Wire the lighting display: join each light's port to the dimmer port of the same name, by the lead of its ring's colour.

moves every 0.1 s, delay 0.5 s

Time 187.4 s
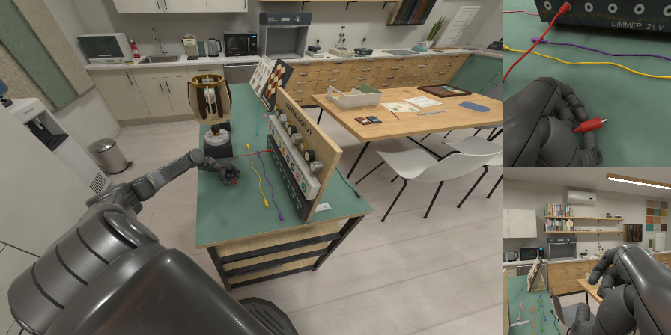C544 R623539262457549576544438565016t517525607i517568608m506543575r490540566l478539560e612603187 L478654384538587467435500424006t518469606i518440607m506456574r490460566l479461560e407597315 E535544

Lt503475483i505523482m500500497
Lt503475483m500500497r500500497
Lm500500497r500500497l501500497
Lt503476484i505523483m500500497
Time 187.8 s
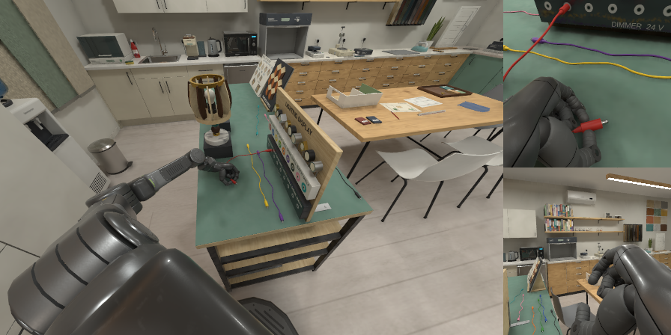C544 R623539262457549576544438565016t517525607i517568608m506543575r490540566l478539560e612603187 L478653384538587467435500424002t518466606i519443608m506456574r490460566l479461560e407597315 E535544

Lm500500497r500500497
Lm500500497r500500497l500500498
hold
Lt503476483m500500497r500499497l500499498
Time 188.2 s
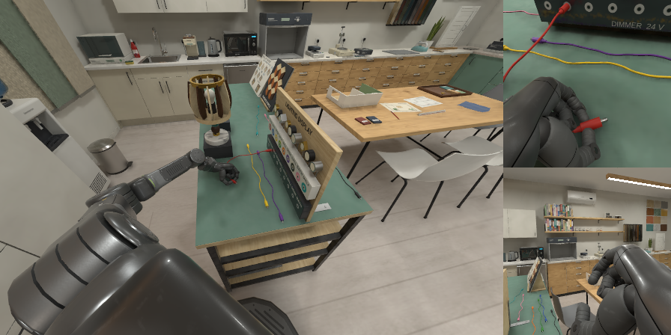C544 R623539262457549576544438565016t517525607i517568608m506543575r490540566l478539560e612603187 L478654384538587467435500424000t518464606i519443607m507456570r490460562l479461556e407597315 E535544

hold
L500499499500499501500
L500489500500496501500m500499498r499499499l500499499
L502477502500493501500
L507465512501489501500t502480486i504520485m500499498r500499499l500499499
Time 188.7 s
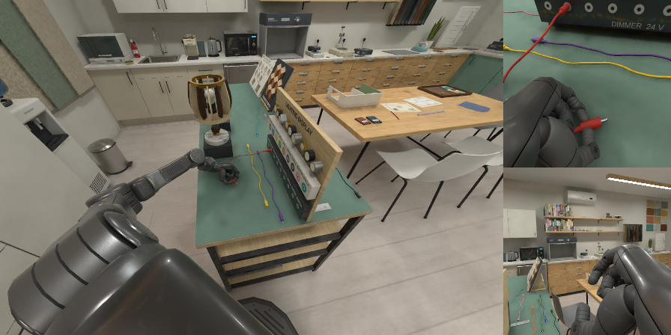C544 R623539262457549576544438565016t517525607i517568608m506543575r490540566l478539560e612603187 L478654384538587467435500424000t518464606i519443608m507456565r490460558l479460553e407597315 E535544

L514460521501485501500t502484490i504517489m500499498r500499498l500499498
L519460531501484501500t501488493i503513492m500499498
L522463536501483501500t501489494i502512493m500500499r500499499l500499499
L523466537501483502500r500498500
L523467538501483502500
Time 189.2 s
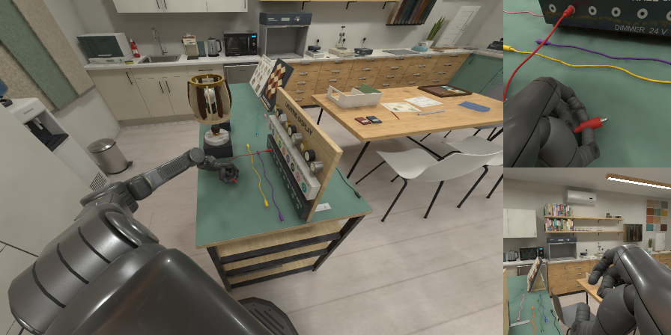C544 R623539262457549576544438565016t517525607i517568608m506543575r490540566l478539560e612603187 L478648384539587470440499420000t518464606i519443608m507455563r490459557l479459552e404593315 E535544

L523468538501483502500m500500501l500500501
L523468538501483502500t502488493
L523468537501483502500t503485491i497513492
L523468537501483502500t504482489i498515490
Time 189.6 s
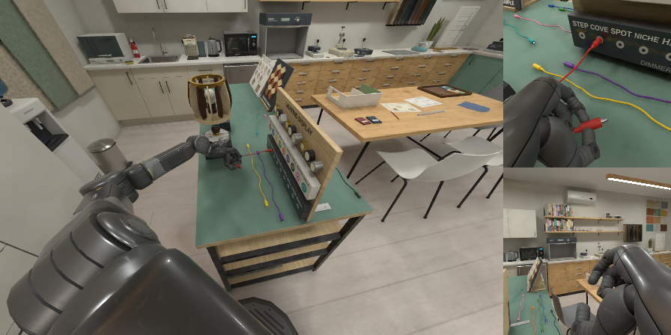C544 R623539262457549576544438565016t517525607i517568608m506543575r490540566l478539560e612603187 L486634397543588480458500409001t518465606i520443608m507454561r490458555l478458550e409590323 E535544

L524469538500483502500t504480487i499517488r500501500
L525471538500483502500t505478485i502520486
L527480537500484502500t505476483i504521484
L527491533501484502500t504475482i505522483
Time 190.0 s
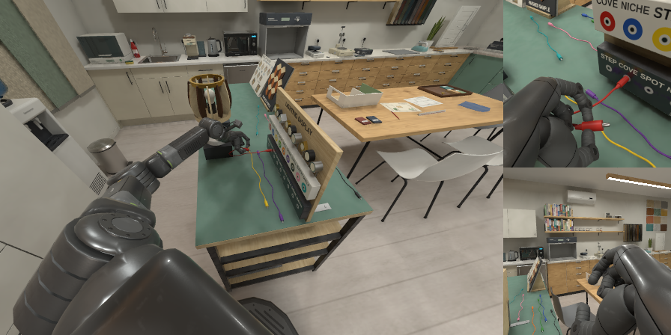C544 R623539262457549576544438565016t517525607i517568608m506543575r490540566l478539560e612603187 L495621412544589491480500402001t517465607i524444608m507455562r490456556l478458551e423589332 E535544

L522505521501487502500
L513514509501490502500t504476483
L504514501t504477484i505521485
L500507499t503481488i504518488m500500499r499499499l500500499
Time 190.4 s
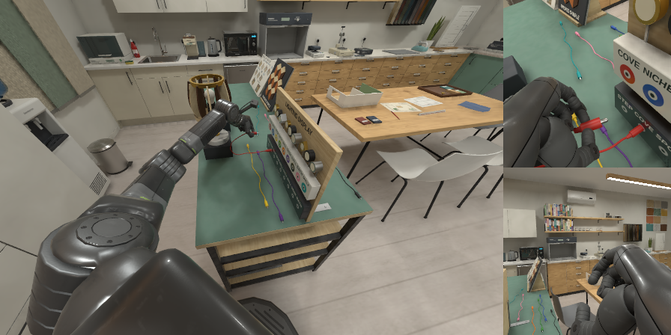C544 R623540262457549576544438565016t517525607i517568608m506543575r490540566l478539560e612603187 L504610427543590500503499400000t518465606i519444607m507454562r490457556l478458551e443584340 E535544

L499501499t502485491i503514491r499499498l500499499
L500500499500500500500t501489494i502511494
Lr500500499l501500500
Lm500500501r500500501
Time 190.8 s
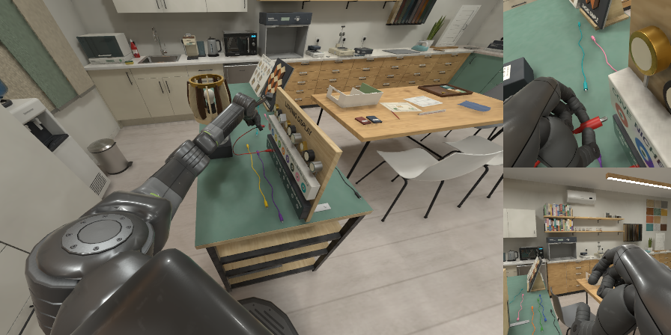C544 R623540262457549576544438565016t517525607i517568608m506543575r490540566l478539560e611603186 L511612435539592508519500402000t519464606i519444607m507454562r490457556l478458551e453583342 E535544

hold
L499498499500500501500
L501496500499500503500
L503494500499500505500
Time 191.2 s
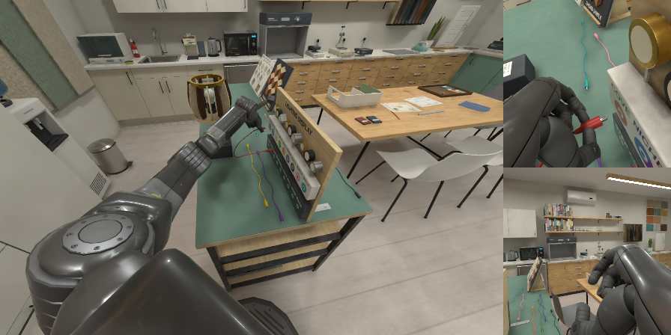C544 R623540262457549576544438565016t517525607i517568608m506543575r490540566l478539560e612603187 L512613435539592508520500402001t519465606i518444608m507454561r489456554l477457550e454583342 E535544

L504494500499501505500
L504496499
L505498500
L506499501500500501500
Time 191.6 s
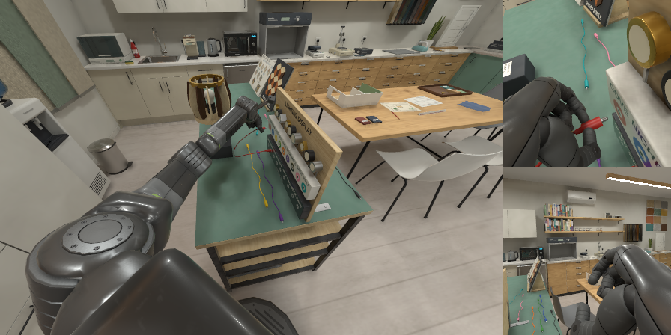C544 R623540262457549576544438565016t517525607i517568608m506543575r490540566l478539560e612603187 L512613435538592508520500402001t519465606i519444608m507454562r490456555l478458550e455582342 E535544

L506499501
L505498501
L505498500
L505498500500499499500t501487493i503512492l500500501
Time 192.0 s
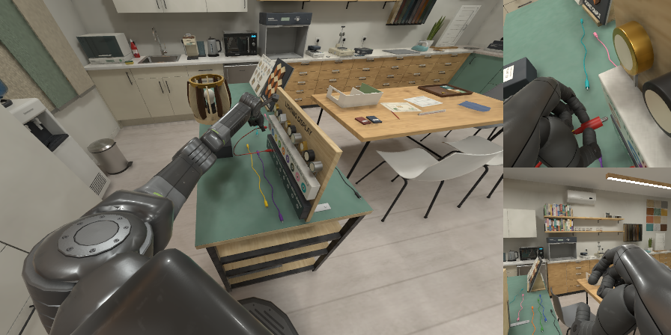C544 R623540262457549576544438565016t517525607i517568608m506543575r490540566l478539560e612603187 L514611435534594506519500402001t519465606i519444608m507454562r490456555l478458550e458580343 E535544

L506499499t501485491i503515490
L506499499t502482489i504517488
Lt503480487i504519486
Lt504478485i505521484
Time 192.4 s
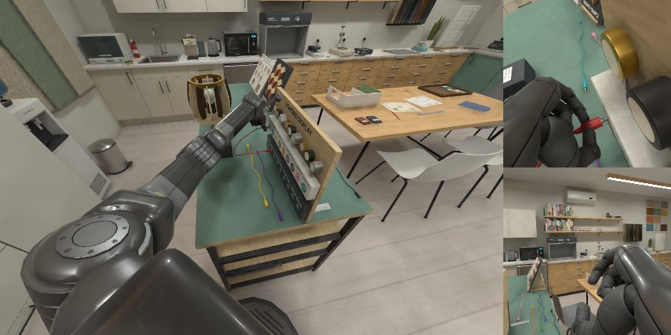C544 R623540262457549576544438565016t517525607i517568608m506543575r490540566l478539560e612603187 L516611436533594506519500402001t518465606i519444608m507454562r490456556l478458550e461579343 E535544

Lt504476483i505523482
hold
hold
Li505523482
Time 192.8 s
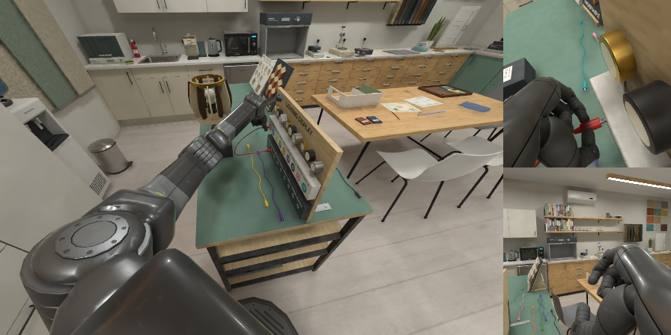C544 R623539262457549576544438565016t517525607i517568608m506543575r490540566l478539560e612603187 L517611436533594507520500402001t517465606i519444608m507454562r490456556l478458551e463578343 E535544

hold
L507498499500499500500
L512498498500498500500
L515497498500498500500
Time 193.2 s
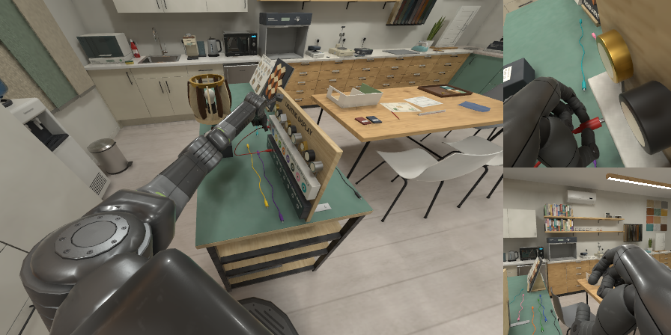C544 R623539262457549576544438565016t517525607i517568608m506543575r490540566l478539560e612603187 L517611436533594507520500402000t517464606i519443608m507454562r490456556l478458551e463578343 E535544

L517497498
L518497498501499499500
L516497497
hold
L515498497500501500500
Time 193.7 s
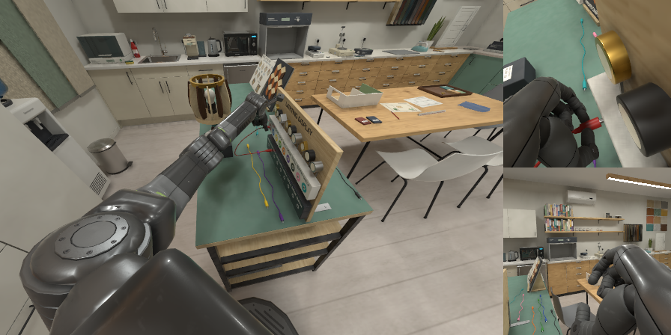C544 R623539262457549576544438565016t517525607i517568608m506543575r490540566l478539560e613603187 L518611436533594507522500402000t517464606i519443608m507454562r490456556l478458551e465578343 E535544

hold
hold
hold
L505498499500504499500
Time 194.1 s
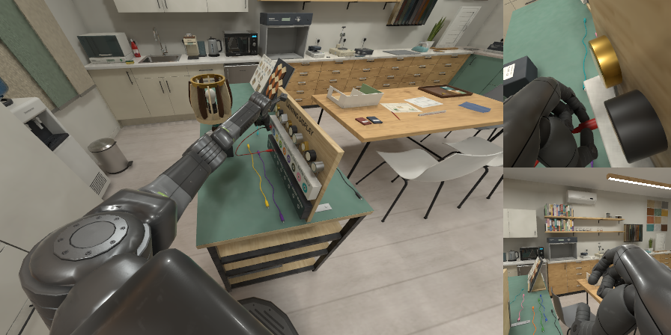C544 R623539262457549576544438565016t517525607i517568608m506543575r490540566l478539560e613603187 L520611436533594508525500403000t516464605i518443608m507454562r490456556l478458551e467578343 E535544

L497498500500506499500
L496498501
hold
hold
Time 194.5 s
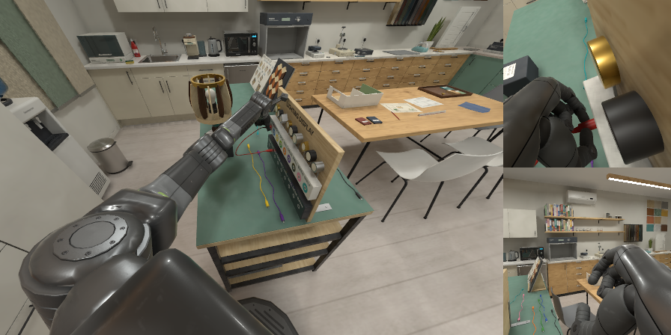C544 R624539262457549576544438565016t517525607i517568608m506543575r490540566l478539560e613603187 L520611436532594508525500403000t515463605i518443608m507454562r490456556l478458551e467577343 E535544

hold
hold
Lt503481488i504518487
Lt501493496i501507496
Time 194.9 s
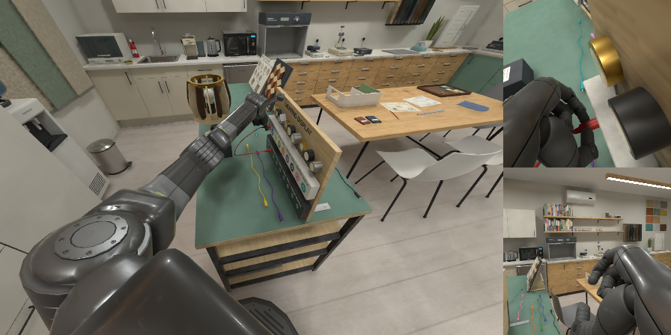C544 R623540262457549576544438565016t517525607i517568608m506543575r490540566l478539560e612603187 L518611436533594506520500402000t517464606i519443608m507454562r490456556l478458551e463578343 E535544

Lt500501500i500500501
Lt500501500i500499500
Lt500502500i500498500
Lt500502499i500498499
Lt500506500i499494499m500501502r500501501l500501501
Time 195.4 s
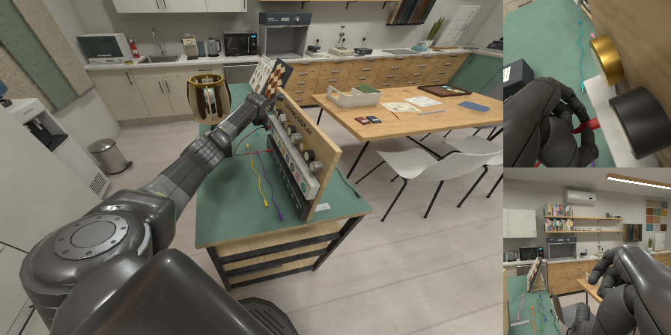C544 R623540262457549576544438565016t517525607i517568608m506543575r490540566l478539560e612603187 L518611436533594506520500402000t517464606i518443608m507454562r490456556l478458551e464578343 E535544

Lt500511501i499490499m500502506r500502505l501502504
Lt500509501m500502507r500501504l501501503
Lt500503500i499495500m500502507r500502506l501502505
Li500499500m500500506r500500504l500500503
Lm500500505l500500503
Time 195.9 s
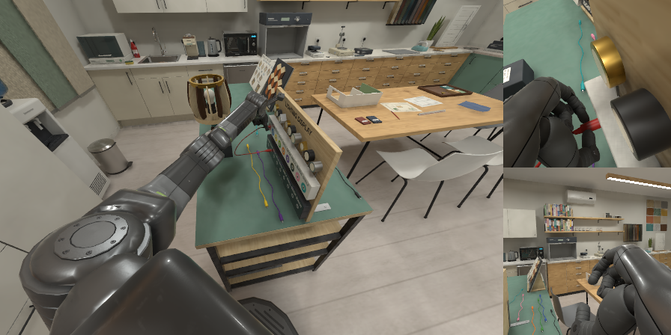C544 R623540262457549576544438565016t517525607i517568608m506543575r490540566l478539560e612603187 L518611436533594507520500402005t517467606i518441608m507454562r490456556l478458551e464578343 E535544

L498497499500501500500t500499500r500500502l500500502
L495489498501504499500r500500502e491497503
L491481496501509499500e483495503
L485477488500515498500r500501501l501500501
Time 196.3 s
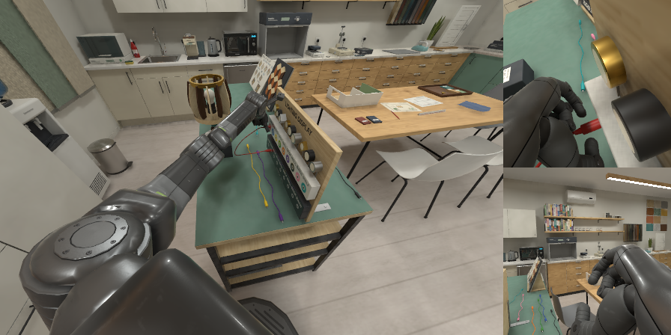C544 R623540262457549576544438565016t517525607i517568608m506543575r490540566l478539560e612603187 L518611436533594506520500402017t517476607i517432608m507457570r490459561l478460555e463578343 E535544

L481480477500519498500r500501501
L482492465500521497500
L488504456500521497500l500501501
L493514452499521497500
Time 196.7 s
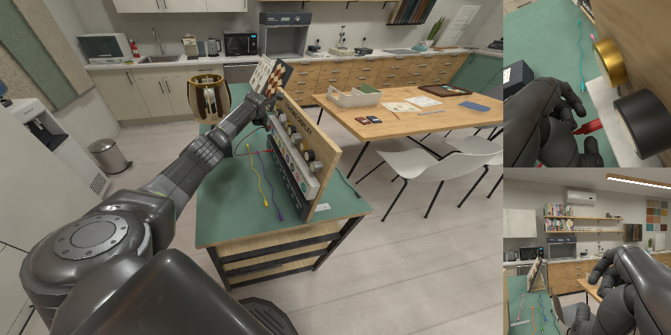C544 R623540262457549576544438565016t517525607i517568608m506543575r490540566l478539560e611603186 L517609436534594506517500401015t517475607i517432608m507457574r490459564l478460558e460577344 E535544

L496517453499522498500
L497519453499522498500
L497518453498522497500
L497519453498521497500
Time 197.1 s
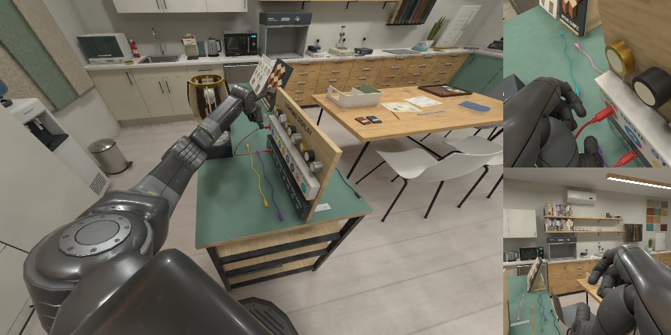C544 R623540262457549576544438565016t517525607i517568608m506543575r490540566l478539560e612603187 L511603426537593498492501400015t517474607i517432608m507457574r490459566l479460559e444582341 E535544

L497518453498521498500e472506485
L497519452498521498500
L497519453498522498500
L497519453498522498500
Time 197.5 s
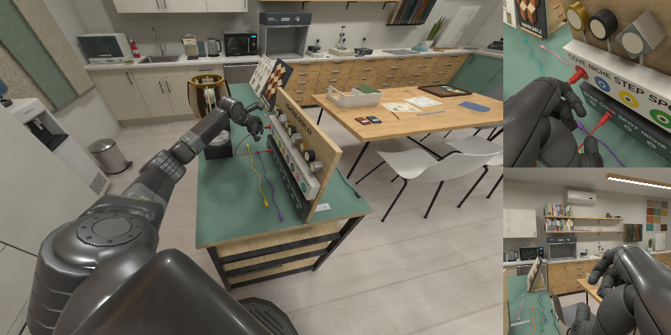C544 R623540262457549576544438565016t517525607i517568608m506543575r490540566l478539560e612603187 L510610408537592487464501407015t517474607i517432608m507457574r490460566l478461560e430589335 E535544

L497519454498521498500
L498519454497521498500
L498519455497521498500
L499521455497521499500
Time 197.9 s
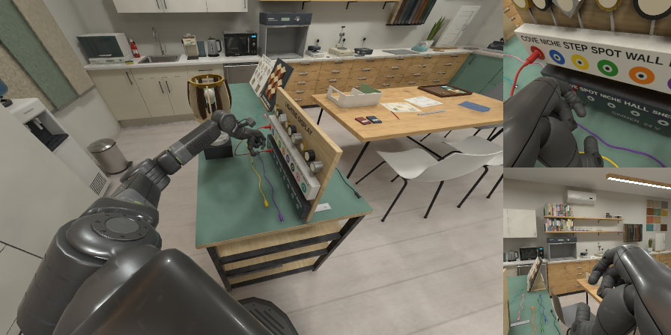C544 R623539262457549576544438565016t517525607i517568608m506543575r490540566l478539560e612603187 L509617389534591475440500420015t517474607i517432608m507457574r490460566l478461560e420591329 E535544

L500524458498521499500
L505531465498521499500
L509536475497521499500
L511533487497517499500
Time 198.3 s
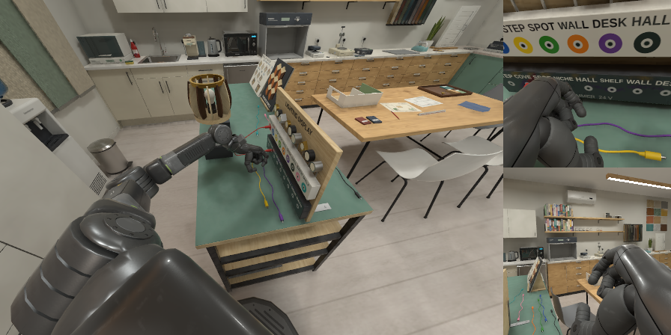C544 R623539262457549576544438565016t517525607i517568608m506543575r490540566l478539560e612603187 L507625371527589464419500441015t517474607i517432608m507457574r490460566l478461560e415593325 E535544

L509525496499512500500
L505513500500506500500
hold
hold
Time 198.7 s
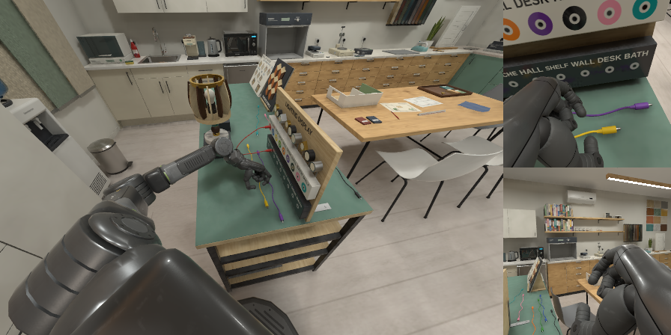C544 R623539262457549576544438565016t517525607i517568608m506543575r490540566l478539560e612603187 L508636355517588455406500466015t517474607i517432608m507457574r490460566l478461560e418599322 E535544

hold
L503505500
L507511500
L511517499499499500500
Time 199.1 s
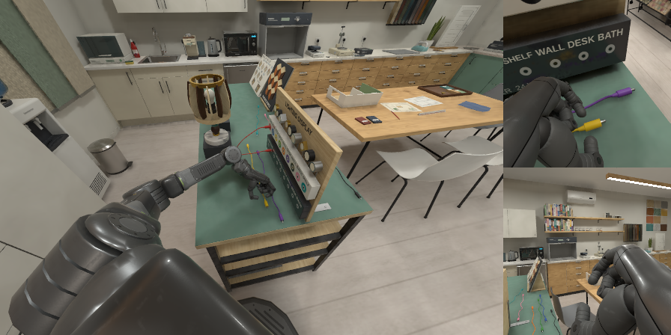C544 R623540262457549576544438565016t517525607i517568608m506543575r490540566l478539560e612603187 L510644353510587451402500480015t517474607i517432608m507457574r490460566l478461560e423603323 E535544

L510519499
L507517499
L502512500
L500506500
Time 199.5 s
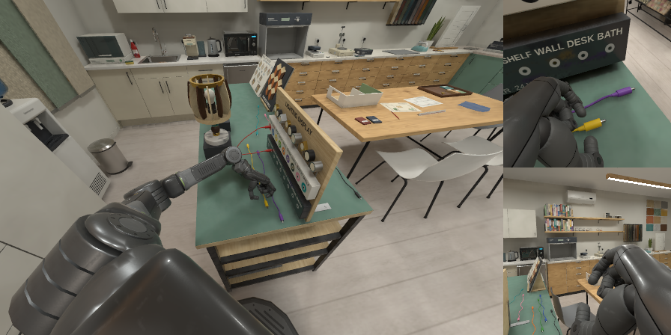C544 R623539262457549576544438565016t517525607i517568608m506543575r490540566l478539560e612603187 L511646353510587451402500480015t517474607i517432608m507457574r490460566l478461560e425604323 E535544

hold
hold
hold
Lt500497500i500503500
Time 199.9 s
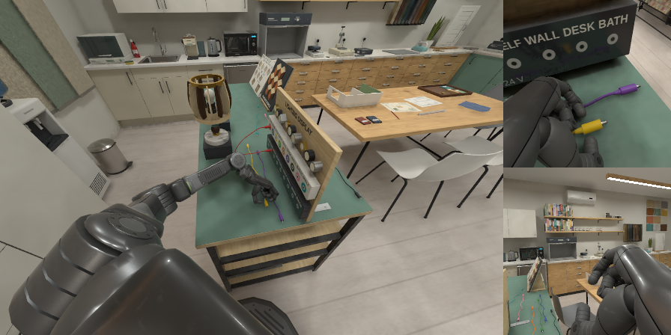C544 R623540262457549576544438565016t517525607i517568608m506543575r490540566l478539560e612603187 L515652352510586451402500479015t517474607i517432608m507457574r490460566l478461560e428607322 E535544

Lt500495500i500505500
hold
Li501505500
Li501505500
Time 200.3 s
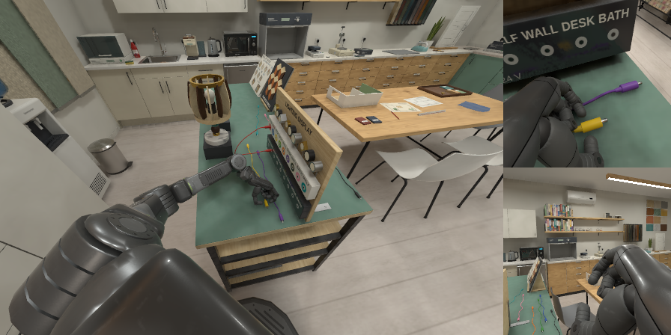C544 R623539262457549576544438565016t517525607i517568608m506543575r490540566l478539560e612603187 L515653353511586451402500479015t517474606i517432608m507457574r490460566l478461560e428607322 E535544

Lt500499500i501505500
Lt500498500i500505500
Lt500497500i500505500
Lt500496500i500505500
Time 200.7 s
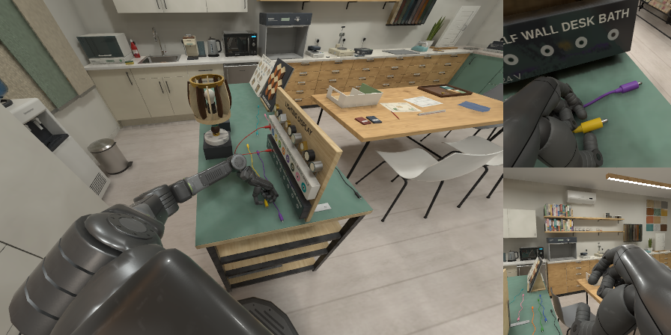C544 R623540262457549576544438565016t517525607i517568608m506543575r490540566l478539560e612603187 L515653353511586451402500479009t518470606i518436608m507457574r490460566l478461560e428607322 E535544

Li501505500
Lt500497498i501505497
L498501500500500501500t501486492i503514491m500500498r500500498l501499498
Lt503477485i505522483m500500497r500500497
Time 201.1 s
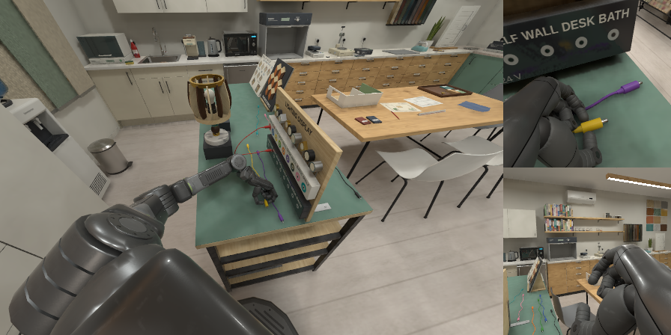C544 R623540262457549576544438565016t517525607i517568608m506543575r490540566l478539560e612603187 L515653353511586451402500479004t518468606i518441608m507457574r490460566l478461560e428607322 E535544

Lt503475484i505523483m500500497l501499497
Lm500500497r500500497
Lm500500497r500500497l501500498
Lt504476483i506524482m500500497l500500498
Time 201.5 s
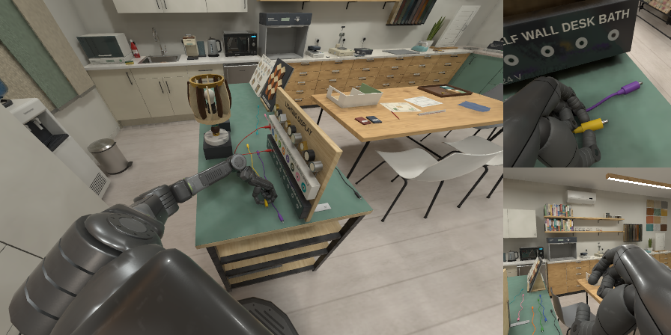C544 R623540262457549576544438565016t517525607i517568608m506543575r490540566l478539560e612603187 L515653352511586451402500479001t518466606i519443608m507457574r490460565l478461559e428607322 E535544

Lt504475483m500500497r500500497l500500498
hold
Lm500500497r500499497l500499498
hold
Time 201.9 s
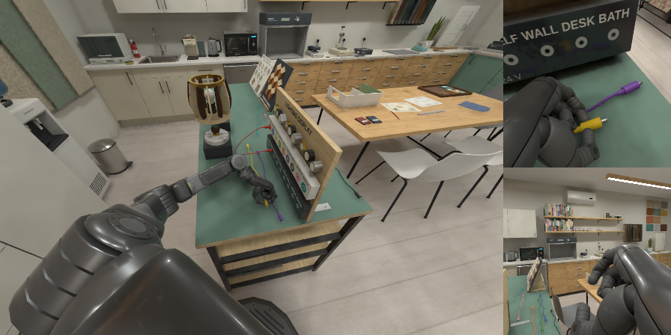C544 R623540262457549576544438565016t517525607i517568608m506543575r490540566l478539560e612603187 L515653353510587451402500479000t517464606i519443608m507457570r490460562l479460556e428607322 E535544

hold
L498489500m500499498r500499498l500499498
L495476498
L483465491t504477484i506523483m500499498
L469465481500499500500t503480487i505520486m500499498r500499498l500499498
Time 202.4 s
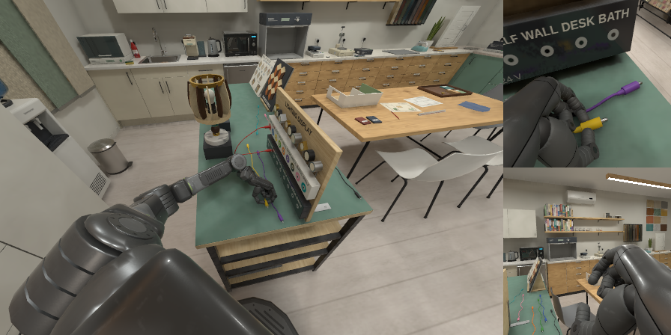C544 R623540262457549576544438565016t517525607i517568608m506543575r490540566l478539560e612603187 L515653353510587451402500479000t517464606i518443608m507457565r490459558l478459553e428607322 E535544

L457468475500496500500t502484491i503517490m500499498
L453473472500494500500i504517490e439461480
L455478474499493500500t502481489i504519488r499499500
L460481476499493500500t503479486i504521485l501500501e451443484
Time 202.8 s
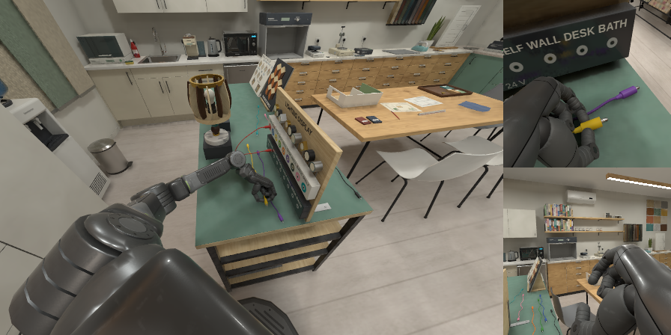C544 R623540262457549576544438565016t517525607i517568608m506543575r490540566l478539560e612603187 L512646351510587451402500479000t517464606i518444608m507456564r490458556l478458551e424604322 E535544

L467485481499494500500t504475483i506524482m500500501e461438489
L477489486t504475482i506524481e475446495
L486493491499498500500t503477485i505522484e488463498
L489495494499498500500t503481488i504519487m500500499l500500499e491474496
